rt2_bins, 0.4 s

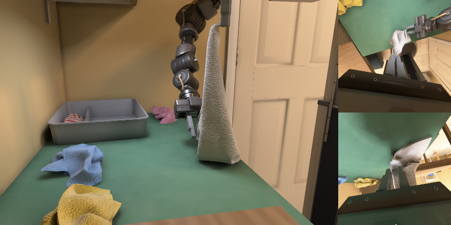R 415 -13 60, -1 74 -67, -100 -2 0, 20. L 385 85 374, 1 0 -100, -49 -87 0, 3. Base. Camera 617 674 301, -16 -96 -24, -99 16 0

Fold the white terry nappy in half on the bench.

0 123 128 128 128 128 128 238 128 128 128 128 128 128 255 128 128 128
